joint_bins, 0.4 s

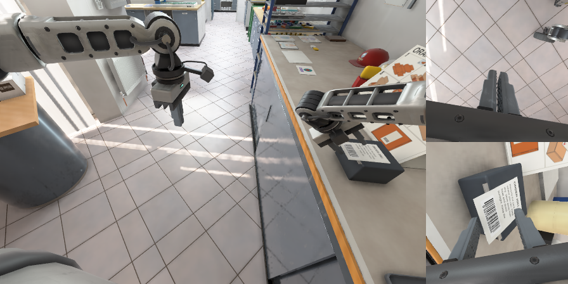R joints 98 18 -128 71 -108 96 47, 549 -301 96, 9 -78 -61, 7 -61 79, 50. L joints 104 47 -100 102 -81 88 -36, 447 203 172, 0 0 -100, -100 0 0, 4. Torso joints 484. Base. Head 14 46. Camera 118 20 458, 68 17 -72, 25 -97 0

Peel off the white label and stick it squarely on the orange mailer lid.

128 129 128 128 128 128 128 116 128 128 128 128 128 128 128 16 128 128 128 128 128 128
